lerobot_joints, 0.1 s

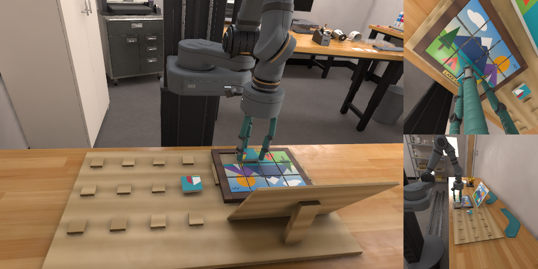R joints -55 56 19 138 -6 25 -98, 402 121 54, 1 0 -100, 100 0 1, 59. Torso joints 735. Base. Camera 931 -130 483, -81 16 -56, 14 99 8
{"j1.pos": -54.8, "j2.pos": 56.5, "j3.pos": 19.4, "j4.pos": 138.2, "j5.pos": -6.3, "j6.pos": 25.5, "j7.pos": -98.2, "grip.pos": 46, "t1.pos": 735.0, "forward.pos": 0.0, "left.pos": 0.0, "turn_left.pos": 0.0}

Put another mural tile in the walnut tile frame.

{"j1.pos": -54.6, "j2.pos": 56.5, "j3.pos": 20.0, "j4.pos": 138.3, "j5.pos": -6.0, "j6.pos": 24.6, "j7.pos": -98.7, "grip.pos": 37, "t1.pos": 735.0, "forward.pos": 0.0, "left.pos": 0.0, "turn_left.pos": 0.0}
